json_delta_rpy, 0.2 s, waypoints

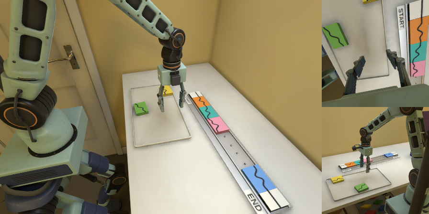R 470 102 75, 0 0 -100, 100 7 0, 75. Base. Camera 324 -435 526, 14 76 -64, 98 -21 -4

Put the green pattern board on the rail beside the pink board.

{"arm": {"position": {"x": -54.0, "y": 34.6, "z": 0.6}, "rotation": {"roll": 0.3, "pitch": 0.4, "yaw": 0.4}}, "base": {"forward": -0.1, "left": 0.1, "turn_left": 0.0}}
